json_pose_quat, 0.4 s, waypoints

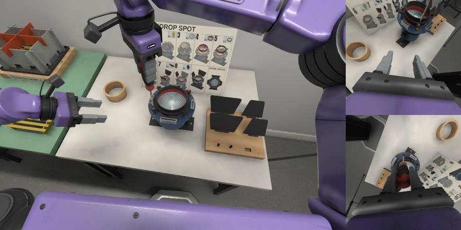R 431 100 1106, 0 0 -100, 78 63 0, 32. L 385 269 964, 39 -66 -64, -86 -51 0, 56. Base. Head 4 59. Camera 118 6 1416, 51 4 -86, 8 -100 0
{"right": {"position": [0.431, 0.100, 1.106], "rotation": [0.001, -0.432, -0.902, 0.001], "gripper": 0.032}, "left": {"position": [0.385, 0.269, 0.964], "rotation": [0.209, 0.789, -0.446, 0.367], "gripper": 0.056}, "base": [0.000, 0.000, 0.000], "head": [0.078, 1.029]}

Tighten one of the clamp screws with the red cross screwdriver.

{"right": {"position": [0.431, 0.099, 1.100], "rotation": [0.001, -0.327, -0.945, 0.001], "gripper": 0.022}}
